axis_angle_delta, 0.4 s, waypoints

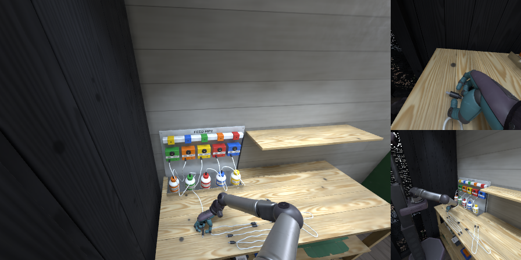R 424 44 3, -51 14 -85, 26 97 0, 13, tips 18 27 106, 17 67 108, 7 43 74, -10 40 66, -21 39 59. Base. Camera 33 141 926, 87 -11 -47, -13 -99 0

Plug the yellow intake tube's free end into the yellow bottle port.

position: 0.0 -0.3 -0.4; rotation: 0.02 0.03 -1.00 0.9; gripper: 1.4; thumb: 0.0 0.0 0.0; index: 0.0 0.0 0.0; middle: 0.0 0.0 0.0; ring: 0.0 0.0 -0.1; little: 0.0 0.0 0.0
